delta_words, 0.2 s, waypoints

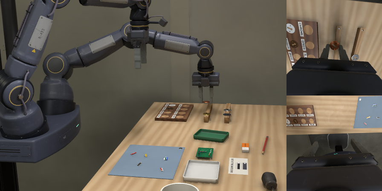R -16 236 1488, 0 100 0, -17 0 -99, 110. L 257 444 1721, 4 99 12, 97 -1 -24, 31. Camera 497, -1 23 97, 100 3 0

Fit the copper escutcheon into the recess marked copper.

R right 0 tipaway 0 L left 71 up 11 near 62 tipnear 8 tipleft 2 close 10
